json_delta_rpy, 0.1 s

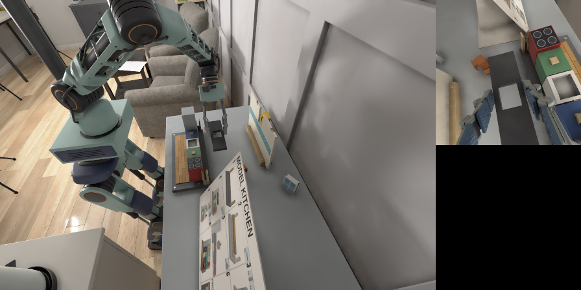R 464 -22 150, 2 -58 -82, -100 -2 -1, 53. Base. Camera 429 -610 698, 4 68 -73, 99 -12 -5

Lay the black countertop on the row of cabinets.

{"arm": {"position": {"x": -23.8, "y": -3.8, "z": 0.2}, "rotation": {"roll": 0.3, "pitch": 0.0, "yaw": 0.4}, "grip": 0.32}}
